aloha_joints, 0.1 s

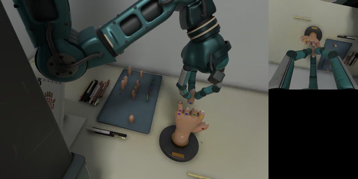R joints 56 -6 126 -32 -90 -136, 194 -283 252, 0 -5 -100, 32 95 -5, 10, tips 0 -13 151, 11 6 152, -12 7 152. Torso joints 837. Base. Camera -163 -214 553, 72 19 -67, 28 -96 3
[0.983, -0.096, 2.195, -0.557, -1.574, -2.373, 0.07, 0.000, -0.013, 0.151, 0.011, 0.006, 0.152, -0.012, 0.007, 0.152, 0.837, 0.000, 0.000, 0.000]

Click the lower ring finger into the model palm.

[0.983, -0.098, 2.194, -0.555, -1.569, -2.375, 0.09, 0.000, 0.008, 0.139, -0.017, -0.010, 0.131, 0.015, -0.009, 0.131, 0.837, 0.000, 0.000, 0.000]
